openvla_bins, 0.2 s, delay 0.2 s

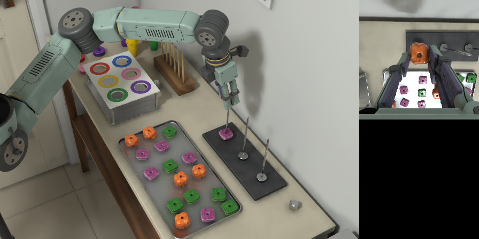R 130 -64 1299, 22 61 76, 48 61 -63, 34. Base. Camera 1049, -1 -71 -70

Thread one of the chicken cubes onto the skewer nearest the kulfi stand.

128 150 150 128 128 128 67 128 128 128
